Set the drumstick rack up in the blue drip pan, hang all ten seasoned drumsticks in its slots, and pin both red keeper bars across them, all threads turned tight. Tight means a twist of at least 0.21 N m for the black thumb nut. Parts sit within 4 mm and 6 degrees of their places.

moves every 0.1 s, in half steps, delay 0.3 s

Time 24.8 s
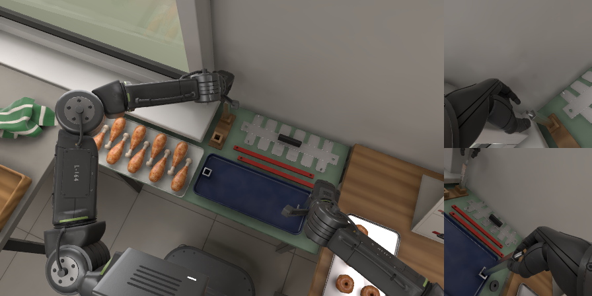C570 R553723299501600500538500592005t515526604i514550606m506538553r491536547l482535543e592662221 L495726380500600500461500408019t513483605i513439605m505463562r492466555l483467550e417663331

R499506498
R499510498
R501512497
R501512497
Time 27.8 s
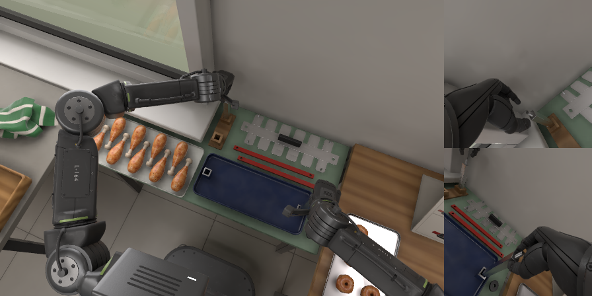C570 R553723300500600500538500592005t514526604i513550606m506538552r491536547l482535543e592664221 L495726380500600500461500408019t513483605i513439605m505463562r492466555l483467550e417663331

R500504500
R500508500
R499512503
R499512503
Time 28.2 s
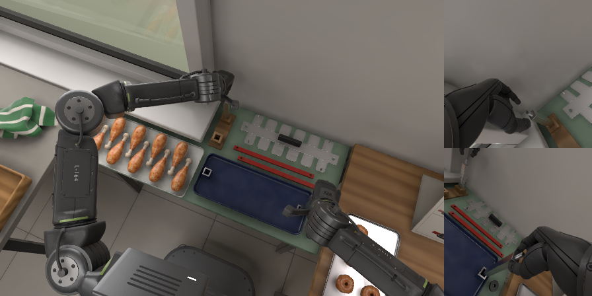C570 R553723300500600500538500592005t512526604i513549605m506538552r491536547l482535543e592664221 L495726380500600500461500408019t513483605i513439605m505463562r492466555l483467550e417663331

R499512503
R498512501
R497514499
R497514499
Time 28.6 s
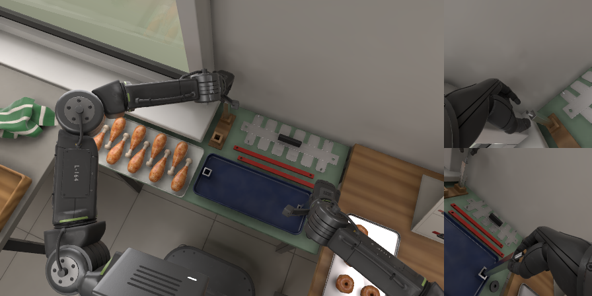C570 R554725300500600500538500592005t513526604i513549606m506538552r491536547l482535543e593665221 L495726380500600500461500408019t513483605i513439605m505463562r492466555l483467550e417663331

R499512498
R499512498
R499512496
R497498499
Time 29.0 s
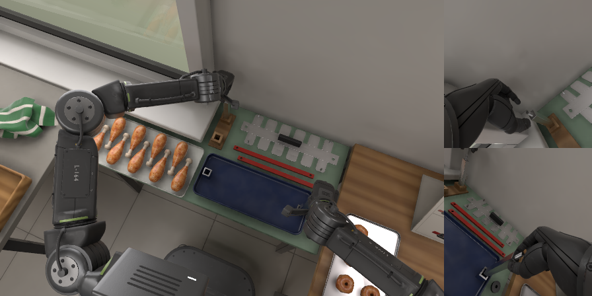C570 R554728300500600500538500592005t513526604i513549606m506538552r491536547l482535543e593666222 L495726380500600500461500408019t513483605i513439605m505463562r492466555l483467550e417663331

R500496500
hold
hold
hold
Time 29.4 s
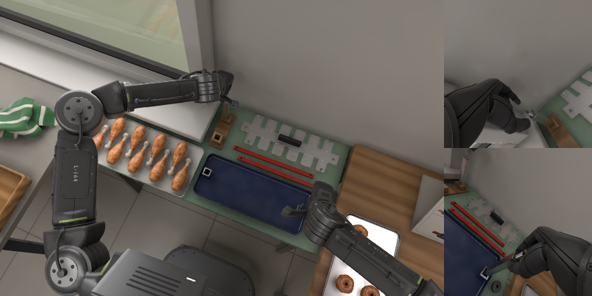C570 R553729300501600500538500592005t513526604i513549605m506538552r491536547l482535543e593667222 L495726380500600500461500408019t513483605i513439605m505463562r492466555l483467550e417663331

hold
R497488499
R497478499
R497468499
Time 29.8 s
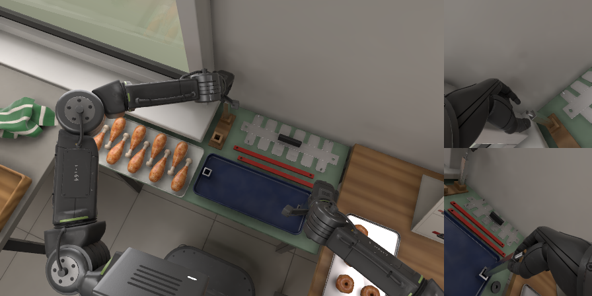C570 R554729301500600500538500592005t513526604i513549606m506538552r491536547l482535543e593666222 L495726380500600500461500408019t513483605i513439605m505463562r492466555l483467550e417664331

R497468499
R497476499
hold
hold
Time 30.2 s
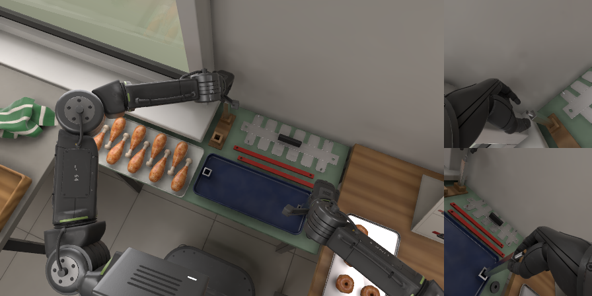C570 R554726300501600500538500592005t513526604i513549606m506538552r491536547l482535543e593666222 L495726380500600500461500408019t513483605i513439605m505463562r492466555l483467550e417663331

hold
hold
hold
hold
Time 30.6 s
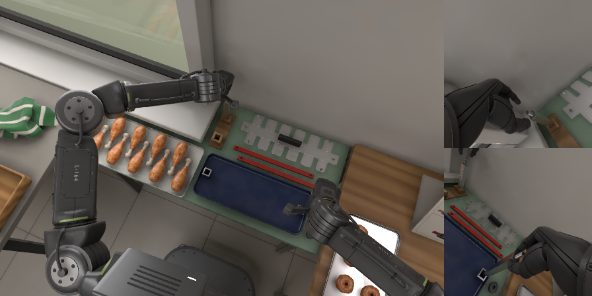C570 R554723301500600500538500592005t513526604i513549606m506538552r491536547l482535543e593665221 L495726380500600500461500408019t513483605i513439605m505463562r492466555l483467550e417663331

R497500497
R497504497
R495508498
R495512498
R494512496
R495512498
R495512498
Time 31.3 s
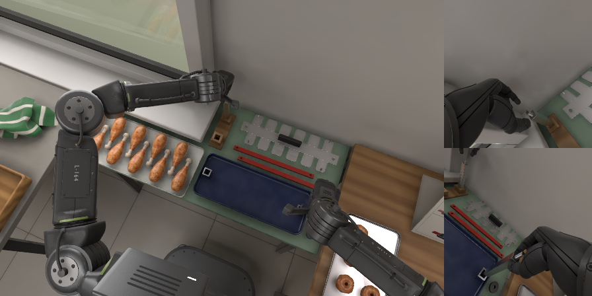C570 R553724300501600500538500592005t513526604i513549606m506538552r491536547l482535543e593665221 L495726380500600500461500408019t513483605i513439605m505463562r492466555l483467550e417663331

R497514497
R497514497
R497512499
R497512499
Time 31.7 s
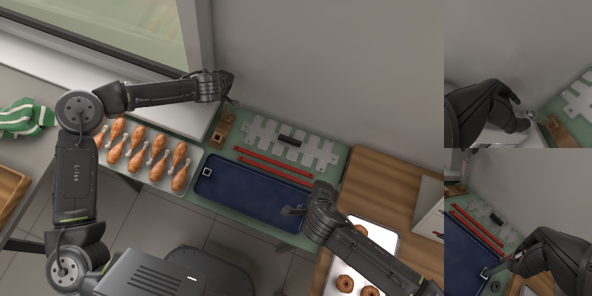C570 R553727300501600500538500592005t513526604i513549606m506538552r491536547l482535543e593666222 L495726380500600500461500408019t513483605i513439605m505463562r492466555l483467550e417663331

R499512498
R499512498
R499512496t500512496
R499512496
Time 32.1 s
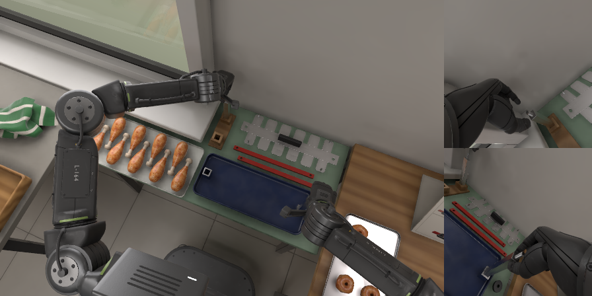C570 R553729300501600500538500592005t513526604i513549606m506538552r491536547l482535543e593667223 L495726380500600500461500408019t513483605i513439605m505463562r492466555l483467550e417663331

R499512496
R499514496e497498510
R497514499e499498509
R497512499
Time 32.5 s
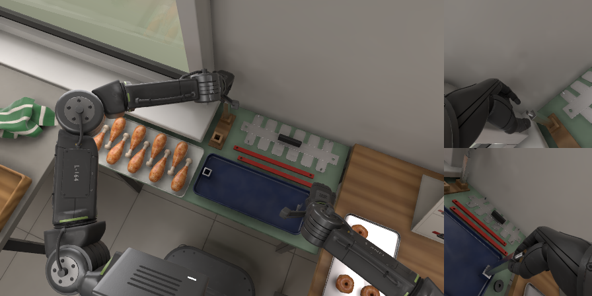C570 R553732300501600500538500592005t512526604i513549606m506538552r491536547l482535543e593668223 L495726380500600500461500408019t513483605i513439605m505463562r492466555l483467550e417663331

R499512496
R499512496
R499514496
R499512498
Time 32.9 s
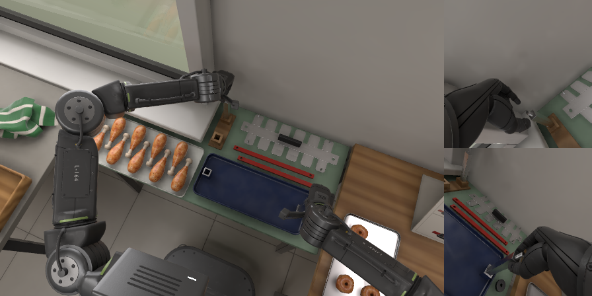C570 R553734300501600500538500592005t512526604i513549606m506538552r491536547l482535543e593668224 L495726380500600500461500408019t513483605i513439605m505463562r492466555l483467550e417664331

R499512498
R499512498
R497510497
R497506497
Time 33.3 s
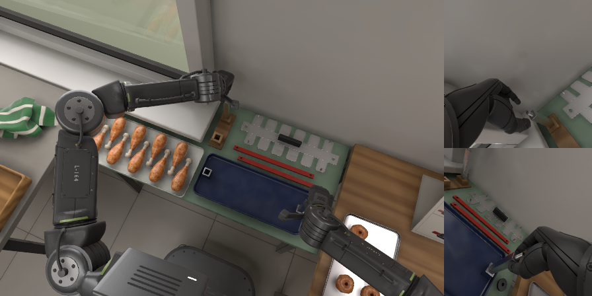C570 R553737299500600500538500592005t512526604i513549606m506538552r491536547l482535543e593669224 L495726380500600500461500408019t513483605i513439605m505463562r492466555l483467550e417664331

hold
hold
hold
Rt501507498i501493498 L499518498
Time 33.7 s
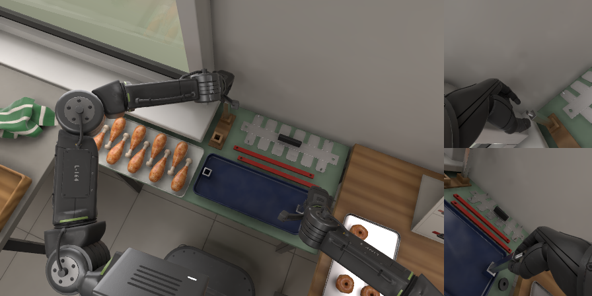C570 R553739299500600500538500592005t512526604i513549606m506538552r491536547l482535543e593670225 L495726380500600500461500408019t513483605i513439605m505463562r492466555l483467550e417664331

Rt500501500i500499500 L499538498
R499496498t500499500i500501500 L499550498
R500490500t500498500i500501500 L499548498
R499470498t500498500i500502500 L499540498
R497446499t500498500i500503500 L499534496
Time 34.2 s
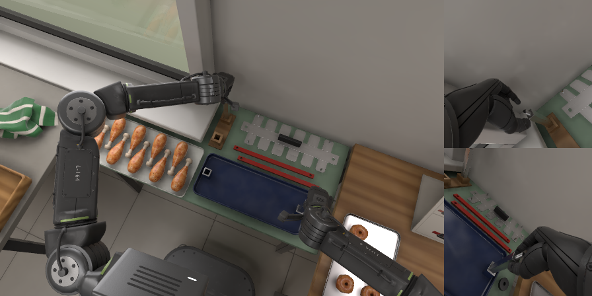C570 R553739299500600500538500592007t512525604i513550606m506538552r491536547l482535543e593670225 L495730380500600500461500408019t513483605i513439605m505463562r492466555l483467550e418665331

R497430499t500493500i499509500m500500502r500500501l500500501
R497430499t500488500i499513499m500499506r500499503l500498504 L497510497
R497450499t501491500m500499504r500497504l500499503 L497502499
Rt500496500i500506500m500499506r500498505l501499504
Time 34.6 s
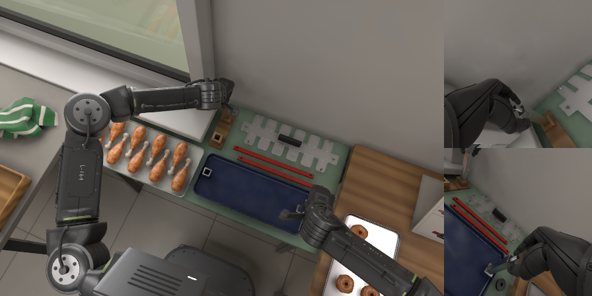C570 R553733299500600500538500592011t512522604i513553606m506538552r491536547l482535543e593669223 L496737380500600500461500408019t513483605i513439605m505463562r492466555l483467550e419669332

Rm500500505r500500503l501499503
Rr500500503
Rl500499502
Rr500500502 L499498498
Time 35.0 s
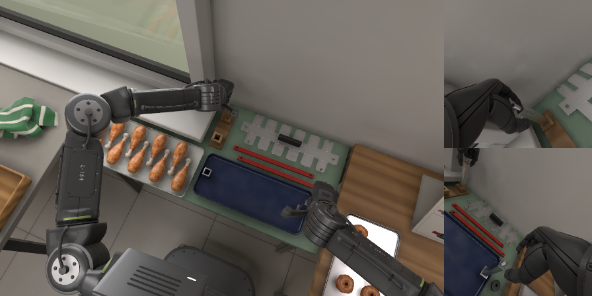C570 R553726299501600500538500592025t512513604i512565605m506537558r491533551l481534547e593666221 L495738380500600500461500408019t513483605i513439605m505463562r492466555l483467550e419670332

Lt500493499i500504500
hold
Lt500494500i500504500
Lt500496500i500504500
Li500504500
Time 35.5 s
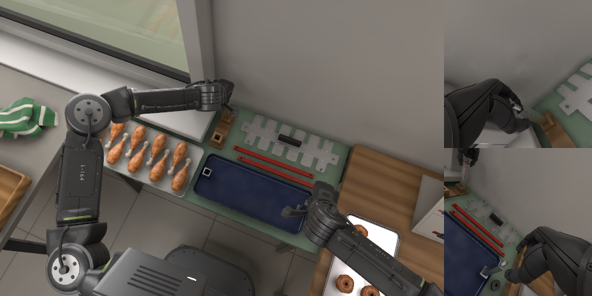C570 R553726299500600500538500592026t512513605i512566606m506537562r491534555l482532550e593666221 L496738380500600500461500408018t513482605i513439605m505463562r492466555l483467550e419670332

Lt500496500i500505500
Li500505500
Lt499496500i500505500
Lt500499499i500502499
